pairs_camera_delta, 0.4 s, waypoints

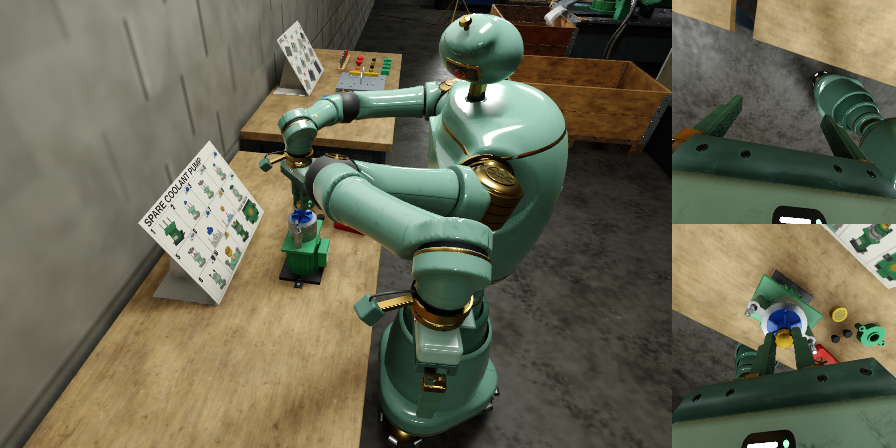R -92 -56 1053, -2 78 62, -60 -51 62, 24. L 118 195 549, -1 78 63, 10 -62 78, 110. Base. Camera 853, 2 -78 -63

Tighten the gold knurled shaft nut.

R: position x=+0 y=-1 z=+2 grip=+13 | L: position x=+0 y=-1 z=+0 rotation rx=-0.1 ry=+0.0 rz=+0.0 | base forward=+0 left=+0 turn_left=+0.0
